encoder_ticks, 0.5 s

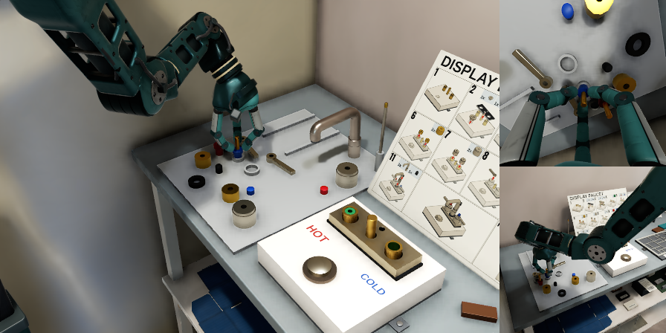R joints -30 24 68 -40 -97 -84, 480 152 45, 0 0 -100, -35 94 0, 20, tips 0 -18 152, 16 9 152, -16 9 152. Torso joints 829. Base. Camera -131 -602 693, 52 61 -59, 74 -67 -4
1706,2322,2818,1598,939,1096,20,0,-18,152,16,9,152,-16,9,152,829,0,0,2048

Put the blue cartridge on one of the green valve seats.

1706,2322,2810,1598,946,1101,11,0,-13,152,12,7,152,-12,7,152,829,0,0,2048
